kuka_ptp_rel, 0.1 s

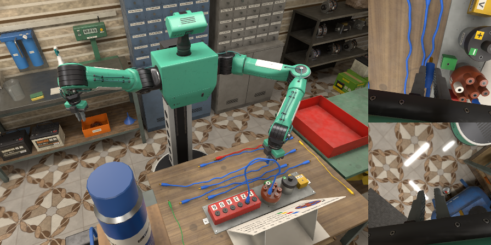R joints 136 45 78 126 75 55 40, -38 -618 239, 1 0 -100, 50 87 1, 17. L joints 91 46 -108 99 88 -73 -38, 591 249 142, 0 -1 -100, 100 -2 0, 15. Torso joints 702. Base. Camera 1209 -430 1128, -72 26 -65, 36 93 -3

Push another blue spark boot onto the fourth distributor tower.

L: PTP_REL {A1 -1.84, A2 -0.28, A3 3.13, A4 -4.06, A5 4.81, A6 1.84, A7 -5.10}
L: GRIP(0.0)
